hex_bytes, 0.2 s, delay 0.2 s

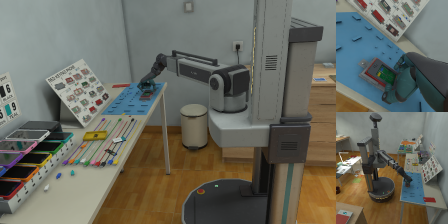R -172 597 1684, -1 100 -3, -98 -1 18, 25, tips 16 18 107, 16 79 105, 7 36 86, -9 31 78, -18 32 69. Base. Camera 1405, -3 40 91, 100 7 0

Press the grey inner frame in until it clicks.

7797F97C98097E5800D408008147F18017D87FA8008008008017FB7F2800800800800800800
